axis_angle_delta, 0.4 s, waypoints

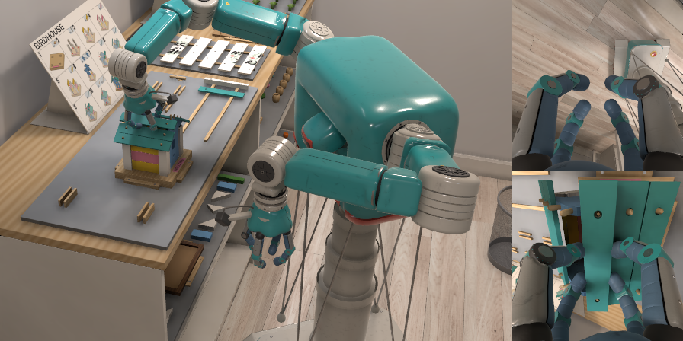R 496 -259 176, -23 -35 -91, 94 16 -30, 36, tips 0 -24 123, 25 0 123, 0 25 122, -25 0 123. L 388 359 216, 0 0 -100, 70 -72 0, 26, tips 0 19 123, 20 0 123, 0 -20 123, -20 0 124. Base. Camera 743 1270 1083, -28 -78 -57, -95 31 4

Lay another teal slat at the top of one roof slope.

right position: 0.0 -0.1 -0.1; rotation: -0.64 0.28 -0.72 0.1; gripper: 3.8; thumb: 0.0 -0.2 0.0; index: 0.2 0.0 0.0; middle: 0.0 0.2 0.0; ring: -0.2 0.0 0.0
left position: 0.0 0.0 0.0; gripper: 2.6; index: 0.0 0.0 0.0; middle: 0.0 -0.1 0.1; ring: 0.0 0.0 0.0
base: 0.0 0.0 0.0
